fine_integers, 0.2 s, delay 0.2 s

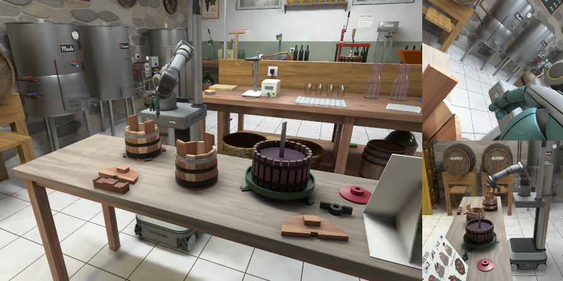R 370 142 187, -3 -19 -98, -62 -77 17, 70, tips 13 -2 104, 20 81 106, 5 80 105. Base. Camera 1387 861 514, -86 -37 -36, -39 92 0
36950,14154,18742,27818,-9739,525,7000,1284,-212,10437,2010,8072,10554,527,8023,10542,0,0,0

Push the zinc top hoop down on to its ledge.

36299,17925,18270,27665,-5128,727,6999,1293,-208,10439,1989,8081,10538,530,8034,10539,-5,-9,1
